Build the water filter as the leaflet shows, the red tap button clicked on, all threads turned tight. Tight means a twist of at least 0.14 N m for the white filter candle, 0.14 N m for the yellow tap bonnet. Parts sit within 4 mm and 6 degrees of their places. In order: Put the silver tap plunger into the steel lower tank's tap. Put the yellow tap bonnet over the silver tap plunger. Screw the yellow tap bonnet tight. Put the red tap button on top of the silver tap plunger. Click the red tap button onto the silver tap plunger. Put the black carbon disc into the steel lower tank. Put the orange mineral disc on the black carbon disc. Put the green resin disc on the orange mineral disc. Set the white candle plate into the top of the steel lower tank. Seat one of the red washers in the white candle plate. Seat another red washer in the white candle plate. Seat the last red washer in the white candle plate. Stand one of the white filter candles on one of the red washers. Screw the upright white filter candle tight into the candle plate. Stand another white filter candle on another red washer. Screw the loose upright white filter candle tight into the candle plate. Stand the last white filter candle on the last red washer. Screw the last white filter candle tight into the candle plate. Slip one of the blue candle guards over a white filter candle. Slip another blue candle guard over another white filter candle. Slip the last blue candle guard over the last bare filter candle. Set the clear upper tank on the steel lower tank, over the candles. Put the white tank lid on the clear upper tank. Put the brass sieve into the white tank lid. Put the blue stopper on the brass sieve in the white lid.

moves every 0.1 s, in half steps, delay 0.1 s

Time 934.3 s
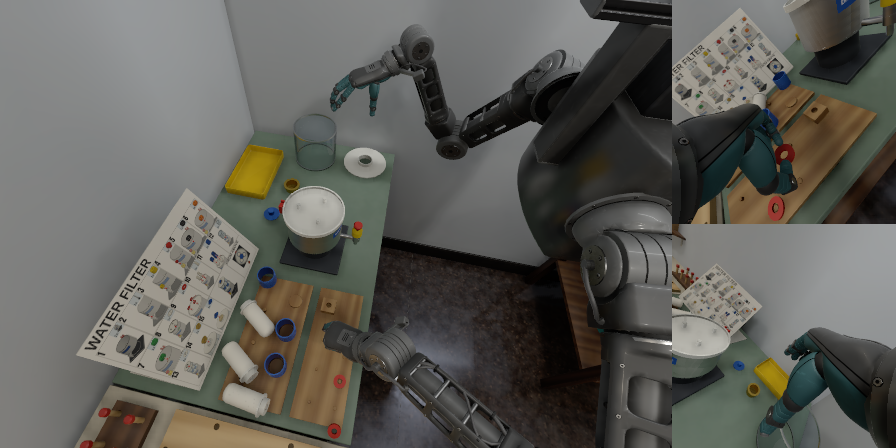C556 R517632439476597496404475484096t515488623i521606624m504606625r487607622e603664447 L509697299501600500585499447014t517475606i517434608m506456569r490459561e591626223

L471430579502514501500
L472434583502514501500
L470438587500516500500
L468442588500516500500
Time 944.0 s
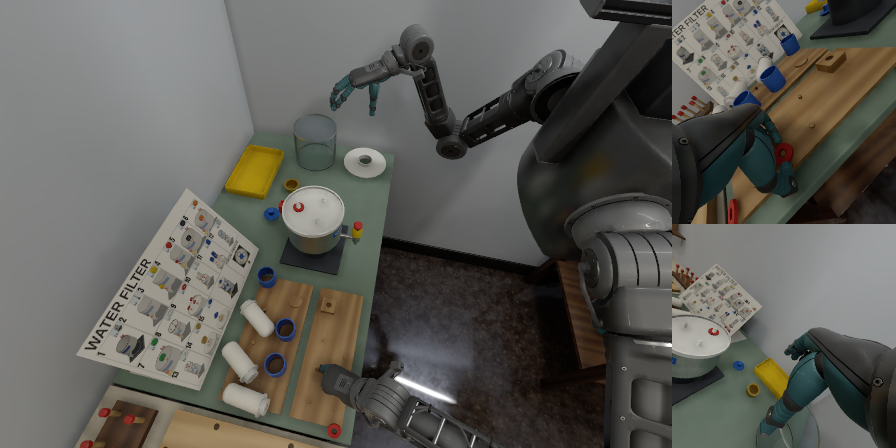C556 R517632439476597496404475484096t515488623i521606624m504606625r487607622e603664447 L510719276501600501589499454017t517476607i517432608m506457574r490460566e599629223

Lt500497500i500505500
Li500505500
Lt500500499i500501500
Lt500499499i500501499m500500498r500500498
Lt500497499i500503499m500500497r500500497
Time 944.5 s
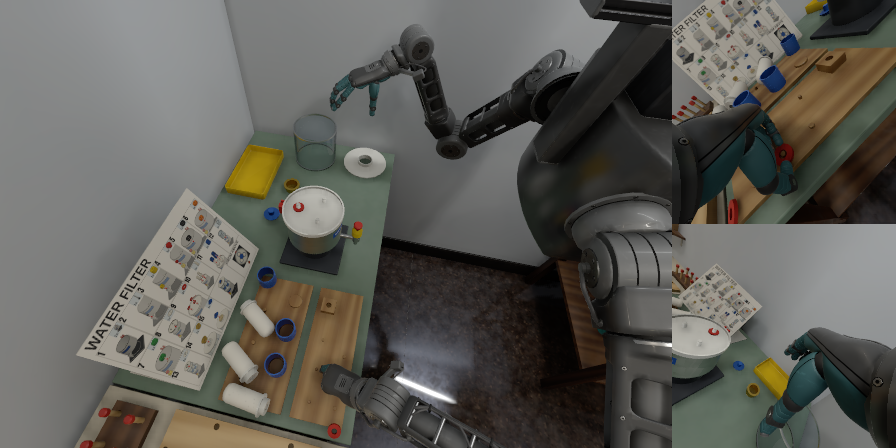C556 R517632439476597496404475484096t515488623i521606624m504606625r487607622e603664447 L510719276501600500589499454015t517476607i517434608m506457574r490460566e599629223

Lm500500497r500500497
Lm500500497r500500497
Lr500499498
Lm500500498r500499498
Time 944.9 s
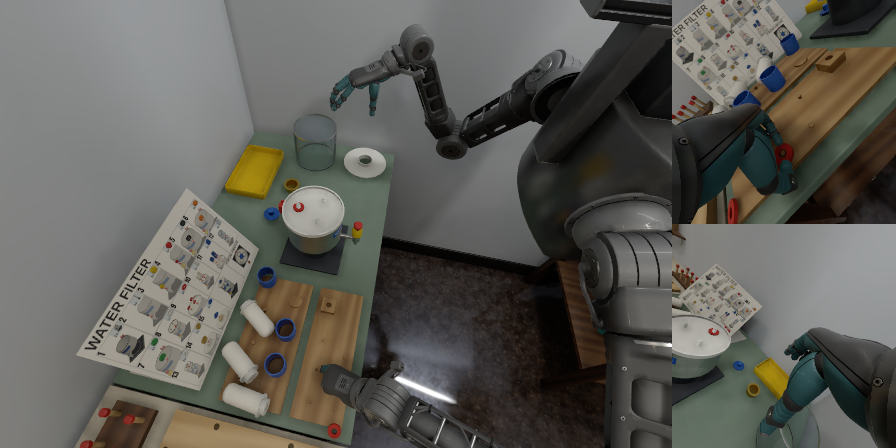C556 R517632439476597496404475484096t515488623i521606624m504606625r487607622e603664447 L510719276501600500589499454014t517475607i517434608m506456570r490460563e599628223

hold
L502496501
L500488500
L500480500
L497472501
